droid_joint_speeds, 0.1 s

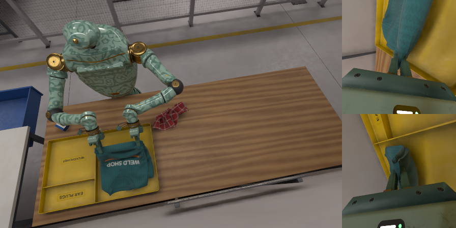R joints 66 20 -62 105 62 -113 9, 584 -66 145, 65 4 -76, -76 -3 -65, 9. L joints 90 41 -91 114 68 -92 19, 574 158 143, 65 1 -76, -76 -3 -65, 8. Torso joints 289. Base. Camera 874 339 1137, -42 4 -91, 14 99 -3

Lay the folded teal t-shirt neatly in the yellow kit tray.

[-0.16, 0.05, -0.07, 0.16, 0.01, -0.09, 0.14, 0.95, -0.10, 0.03, -0.07, 0.15, 0.01, -0.09, 0.15, 0.96, 0.000, 0.000, 0.000, 0.00]
